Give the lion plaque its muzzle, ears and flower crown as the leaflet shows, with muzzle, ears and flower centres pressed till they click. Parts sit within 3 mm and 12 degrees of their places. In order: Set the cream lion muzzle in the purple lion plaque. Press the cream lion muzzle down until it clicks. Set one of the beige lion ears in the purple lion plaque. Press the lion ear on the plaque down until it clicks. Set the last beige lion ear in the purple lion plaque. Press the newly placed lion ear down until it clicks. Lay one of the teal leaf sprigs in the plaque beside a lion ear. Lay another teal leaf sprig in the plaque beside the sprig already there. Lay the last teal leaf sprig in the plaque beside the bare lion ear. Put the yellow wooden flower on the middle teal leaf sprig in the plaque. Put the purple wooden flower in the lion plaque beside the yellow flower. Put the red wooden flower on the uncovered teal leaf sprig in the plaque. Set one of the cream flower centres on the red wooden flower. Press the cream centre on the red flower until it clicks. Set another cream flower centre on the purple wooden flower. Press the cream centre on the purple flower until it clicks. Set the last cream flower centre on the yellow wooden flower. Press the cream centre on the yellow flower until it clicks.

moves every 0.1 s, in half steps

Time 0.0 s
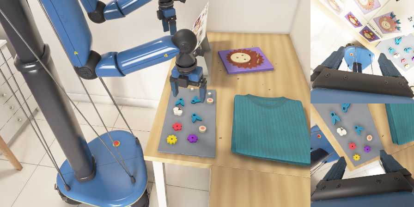C542 R519650424508600506589495454094e437608425 L507640529508600496530494405094e427606531

hold
L497504494499492492500
L494510487497482480500
L487516482496472472500
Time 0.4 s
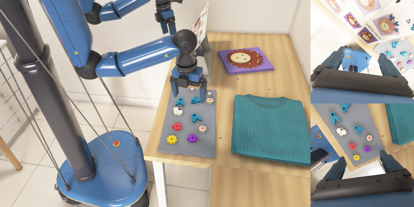C542 R520650424508600506589495454094e437608425 L507641527518598496538489408094e422607531

L482522476493464467500
L480526473491460467500
L478526473489456469500
L478524475490460473500
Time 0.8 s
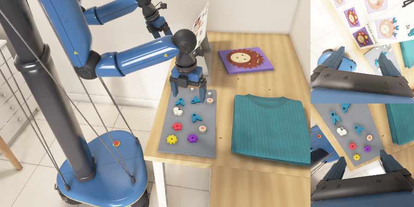C542 R519650424508600506589495454094e437608425 L502647522542591499560472425094e402608531

L481522479491468479500
L488514486494480487500
L495506495497492494500
hold
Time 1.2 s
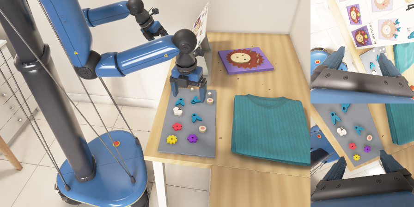C542 R519650424508600506589495454094e437608425 L500649519549587502566464435094e393607533

hold
hold
B500501498
B501502492
B503504484
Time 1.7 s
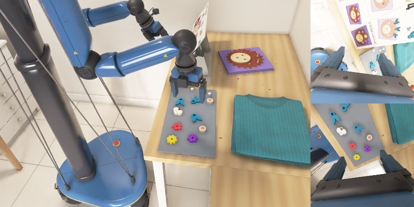C542 R519650423508600506588495453094e436608425 L500650519549587501566464434094e394607534

B505506476
B506508469
B507509461
B509511454
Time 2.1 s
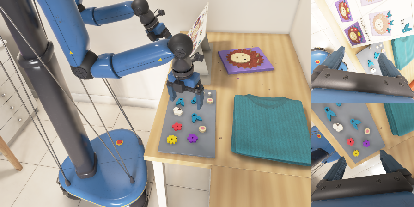C542 R515650415509600505583495445094e433608425 L506650512549587496559464428094e401607537

B510512448
B511514442
B512515436
B513516432
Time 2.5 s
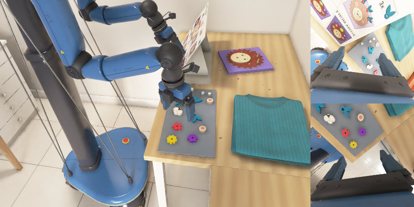C542 R507650402509600503572495431094e428608427 L515649499547587488545464419094e416607543

B514517428
B515518425
B515518421
B515518420
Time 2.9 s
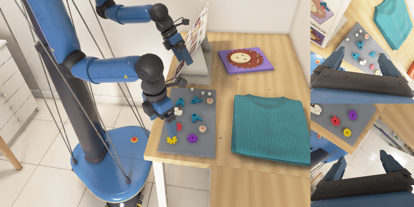C542 R492650388510600501554495416094e421608430 L523650481543587477525464410094e437607545

B516519419
B516519419
B516519419
B515519421
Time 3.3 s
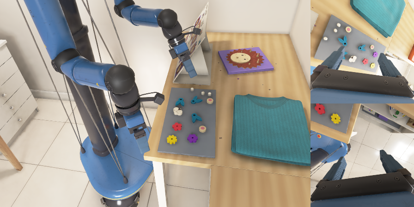C542 R474650376510600498531495405094e415608435 L526650459536587467502464407094e459607543

B515518423
B514517427
B514517430
B513516434
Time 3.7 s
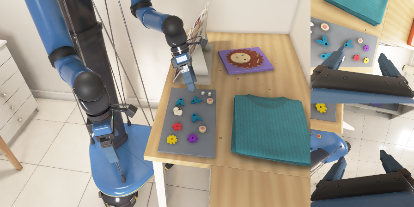C542 R454650371509600496509495401094e411608441 L524650439528587460481464409094e478607536

B511514439
B510513445
B509512451
B508510458
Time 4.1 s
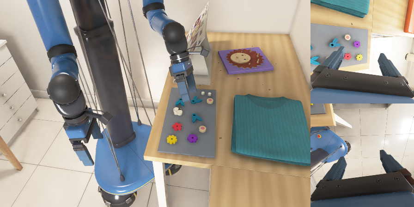C542 R439650369508600495492495400094e408608446 L520650424520587456465464413094e491607528

B506508465
B505506473
B504505480
B502503488
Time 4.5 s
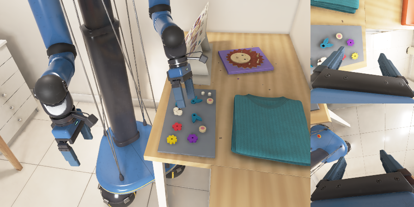C542 R431650369508600494483495402094e407608448 L516650417516587454458464417094e497607523

hold
hold
hold
hold
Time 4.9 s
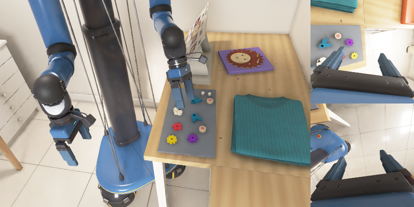C542 R430650369508600494482495402094e407608449 L516650416516587454457464417094e498607522

hold
L500504502500502500462
L499520520499508496500
L498538540499514492500
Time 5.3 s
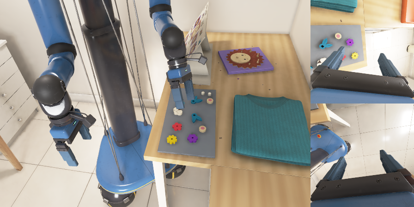C542 R431650369508600494482495402094e407608449 L516652418516587453454464419087e497607525

L497552558500518490500
L496558566500522488500
L494560570502524486500
L494560570506522485500
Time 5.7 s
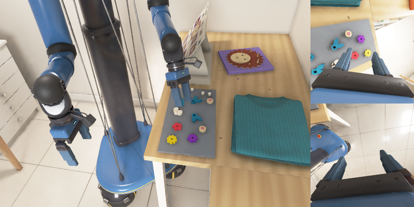C542 R430650369508600494482495402094e407608449 L515664432516586451439470427056e495603539

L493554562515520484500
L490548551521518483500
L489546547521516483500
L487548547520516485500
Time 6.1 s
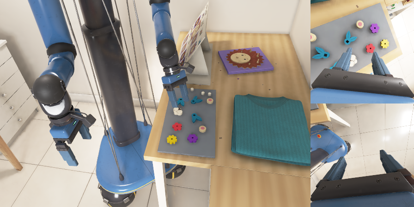C542 R430650369508600494482495402094e407608449 L513676444521589460426488434056e498601544

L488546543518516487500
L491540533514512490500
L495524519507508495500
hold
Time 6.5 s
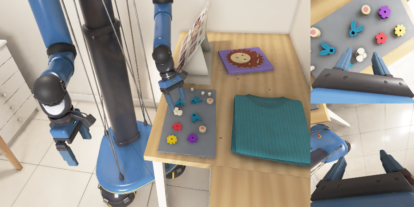C542 R430650369508600494482495402094e407608449 L511684451524591467419500441056e501601545

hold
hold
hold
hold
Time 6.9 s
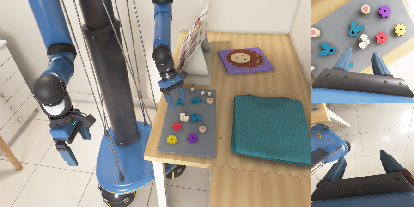C542 R430650369508600494482495402094e407608449 L511684451524591467419500441056e501601545

hold
L510498485496500501491
L519498468494502501500
L521500467500502500500
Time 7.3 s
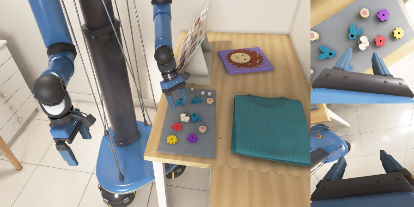C542 R430650369508600494482495402094e407608449 L513684448523591465419498442056e499602543

L519500470504502499500
L511500481
hold
hold
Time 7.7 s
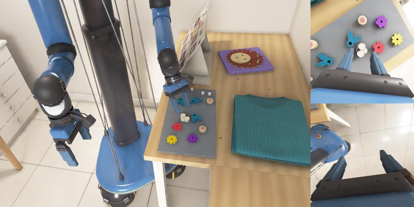C542 R430650369508600494482495402094e407608449 L516684444523591466418500442047e497604539

hold
hold
hold
hold
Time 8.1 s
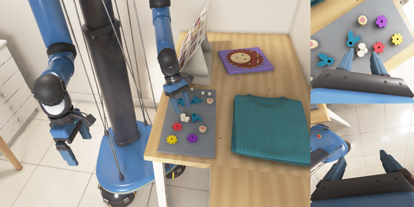C542 R430650369508600494482495402094e407608449 L516684444524591466418500442047e497604539

L502500502501482506503
L504502503502462512500
L506502503504448517500
L506500503503440519500
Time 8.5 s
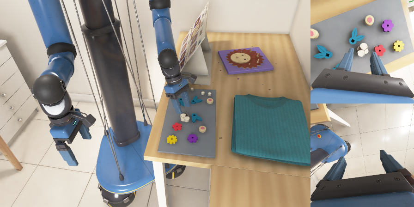C542 R430650369508600494482495402094e407608449 L516684444523594474435495424050e497605536

L504500501502438516500
L502500500502438516500
L502500502502436514500
L502502502502436512500
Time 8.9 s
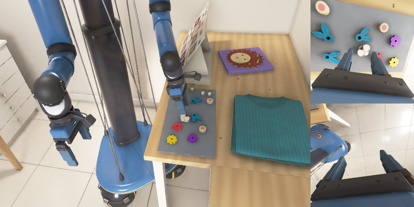C542 R430650369508600494482495402094e407608449 L517684445521597486480490403050e497606530

L502502500502438512500
L502500498502436512500
L502500498502436510500
L502500500503436509500
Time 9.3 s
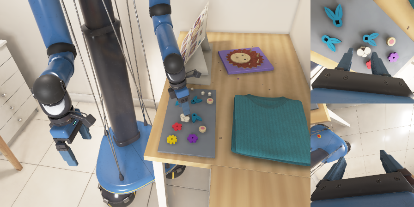C542 R430650369508600494482495402094e407608449 L517685445517599497529492405050e497607523

L502500498503436509500
L500502498503436509500
L500500498503436507500
L500500500505436507500
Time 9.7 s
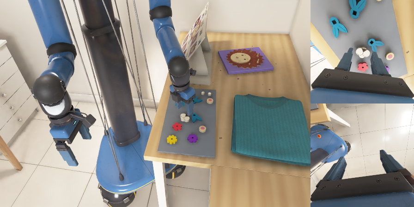C542 R430650369508600494482495402094e407608449 L518685444510599506572497430050e498608517

L498500500505436507500
L498500498505436505500
L500500498506436503500
L500500498506436503500
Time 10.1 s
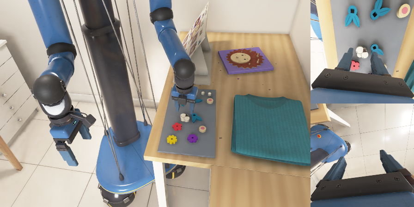C542 R430650369508600494482495402094e407608449 L517685444501599513596502473050e499608512

L500498498505436505500
L498498498507436505500
L498498498509436505500
L498498498509438507500
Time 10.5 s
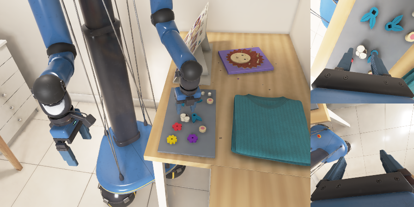C542 R430650369508600494482495402094e407608449 L517685443490598517597506523050e500608508

L498498498513438508500
L499496496515438508500
L497498495519438509500
L496498497521442509500
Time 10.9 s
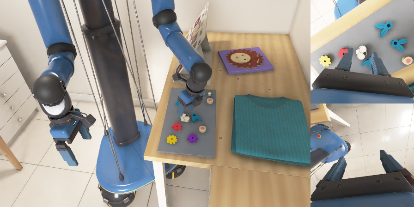C542 R430650369508600494482495402094e407608449 L517684443475595520575506566050e502608503

L498496498519450507500
L498496498516462504500
L500498500508480503500
L500498500
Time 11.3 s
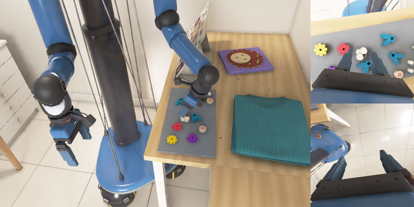C542 R431650369508600494482495402094e407608449 L517684442465591522553500585050e504608499

hold
hold
L493526503
L489552506500502500500
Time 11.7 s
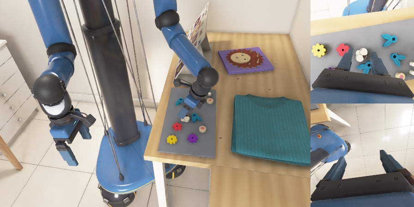C542 R430650369508600494482495402094e407608449 L515688443465591522553500585050e504608499

L489546504
L493528503
L498512502
hold
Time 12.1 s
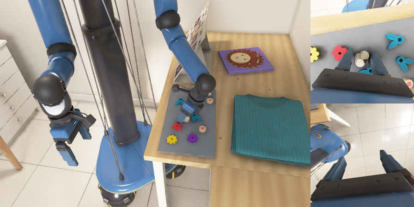C542 R430650369508600494482495402094e407608449 L514693443465591522553500585050e505607497

hold
L500500500500500500460
L500500500500500500460
L500500500500500500460
hold
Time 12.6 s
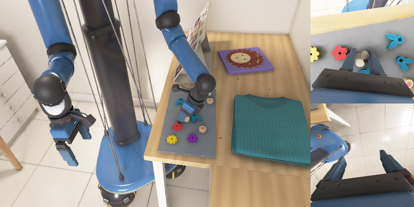C542 R430650369508600494482495402094e407608449 L514693443465591522553500585036e505607497

L500498500500500500462
hold
L500496500
L500478502
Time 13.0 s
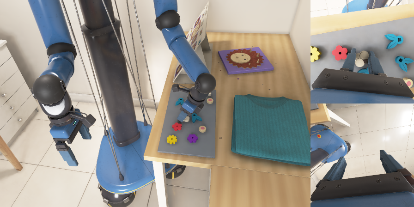C542 R430650369508600494482495402094e407608449 L514692443465591522554500584035e505607497

L504454503
L523440511498508498500
L541436524497518495500
L557436537497522491500
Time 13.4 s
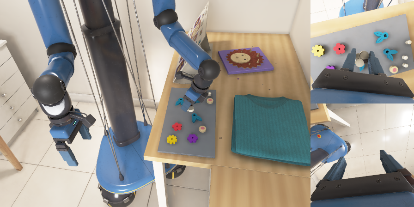C542 R430650369508600494482495402094e407608449 L521679447470593522560501580035e503608502

L568440547502522488500
L577452554506522485500
L584466557511522483500
L588478560513520484500
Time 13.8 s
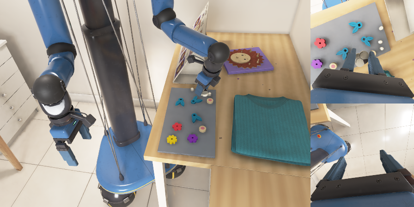C542 R430650369508600494482495402094e407608449 L538670459484594530572490569035e501608506

L590486560515516484500
L590490562516514488500
L588492562515514494500
L588492562512510500500
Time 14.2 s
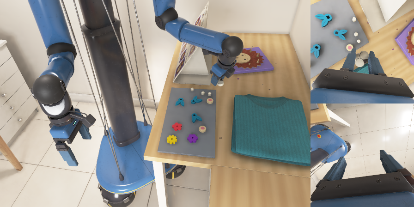C542 R430650369508600494482495402094e407608449 L557668472493591540577480560035e504608505

L586492563512508504500
L581492565511506510500
L577492568510502514500
L574494572511502518500
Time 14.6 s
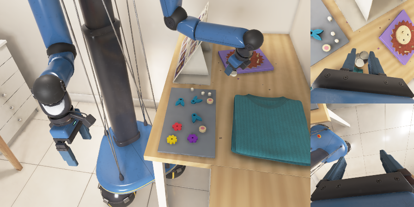C542 R430650369508600494482495402094e407608449 L574666487486587547581483557035e513607501

L572496573511502522500
L565494579509500522500
L558494584507500521500
L551496589502502516500
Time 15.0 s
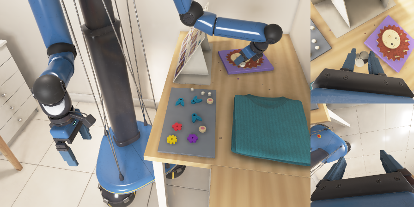C542 R431650369508600494482495402094e407608449 L588665504472581551583494556035e529603499

L545498594498502512500
L534504596493502507500
L528510597488504500500
L522518596487506494500
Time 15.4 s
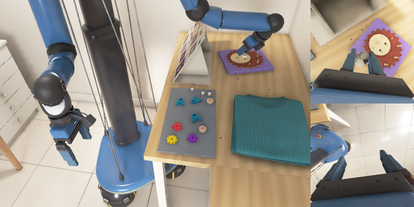C542 R431650369508600494482495402094e407608449 L595667525470584546584500555035e535601505

L518528596485508492500
L517540591485512490500
L513550587487514490500
L508556578489516492500
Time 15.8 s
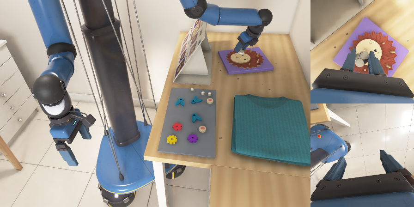C542 R430650369508600494482495402094e407608449 L598676545479590538588501548035e534601513

L506554566491516495500
L505542537
L500528512500504498500
L500514500500502498500
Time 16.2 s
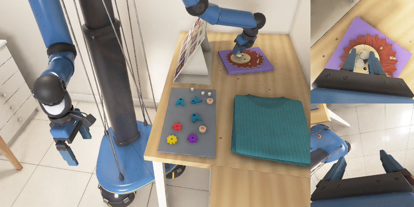C542 R431650369508600494482495402094e407608449 L599684551483591537591500542035e536600516

hold
hold
hold
hold
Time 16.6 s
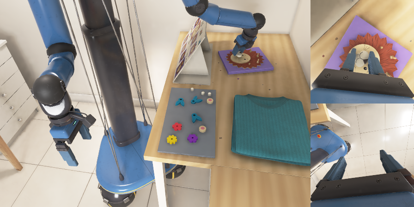C542 R430650369508600494482495402094e407608449 L599685551483591537591500542035e536600516

hold
hold
L500492498494500497500
L498486498491500495500
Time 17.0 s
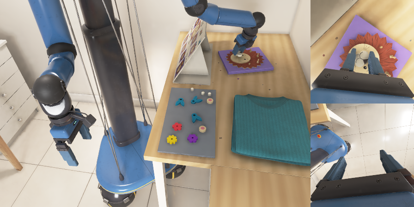C542 R431650369508600494482495402094e407608449 L599683551485593534591500542035e535601517

L492492497498500500500
L488500496507498505500
L492508497508498503500
L498510498
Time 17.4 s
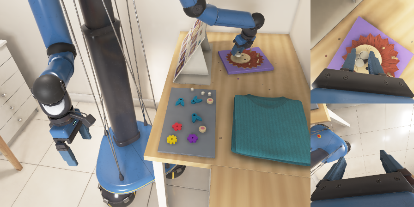C542 R430650369508600494482495402094e407608449 L597684550483591537590500543035e534601516

L500506500
hold
L500500500
L500500500
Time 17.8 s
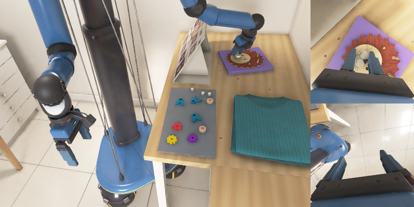C542 R430650369508600494482495402094e407608449 L597685550483591537590500543035e534601516

hold
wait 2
L500504500
L500510500
L500518500
